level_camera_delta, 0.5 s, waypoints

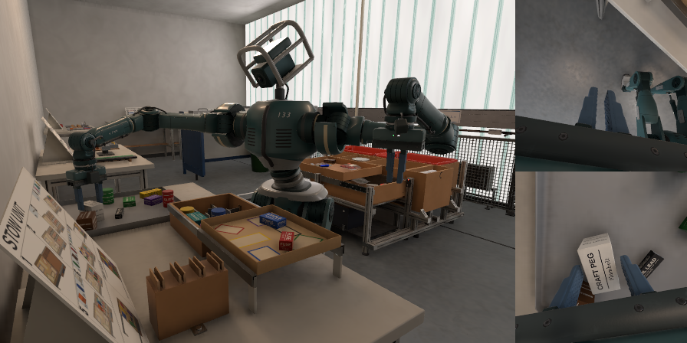R -561 328 1019, 0 100 1, 50 -1 86, 56. L 340 184 770, 0 100 0, -82 0 57, 12. Base. Camera 1169, 0 21 98, 100 1 0

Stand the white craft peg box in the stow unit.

R500506500500500500479 L500500501 B500500500
